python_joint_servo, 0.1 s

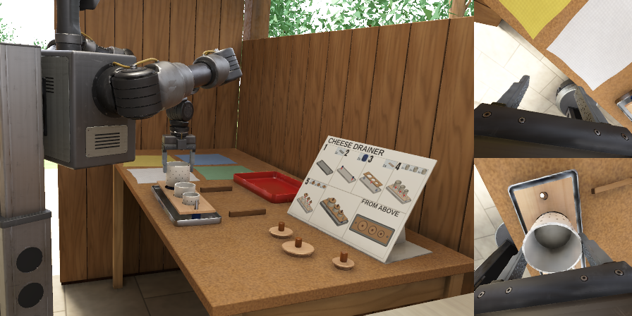R joints 103 -6 -110 90 -69 12 -55, 479 33 111, 0 0 -100, 87 -48 0, 84. L joints 120 43 -134 74 -73 27 -61, 577 480 202, 0 0 -100, 3 -100 0, 80. Torso joints 714. Base. Camera -558 -1068 458, 76 62 -19, 64 -77 6
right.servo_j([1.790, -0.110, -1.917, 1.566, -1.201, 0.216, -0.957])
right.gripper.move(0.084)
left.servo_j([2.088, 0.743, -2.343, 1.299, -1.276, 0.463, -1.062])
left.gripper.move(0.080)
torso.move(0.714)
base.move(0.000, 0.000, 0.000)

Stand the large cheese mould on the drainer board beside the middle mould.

right.servo_j([1.785, -0.110, -1.920, 1.566, -1.199, 0.211, -0.957])
right.gripper.move(0.079)
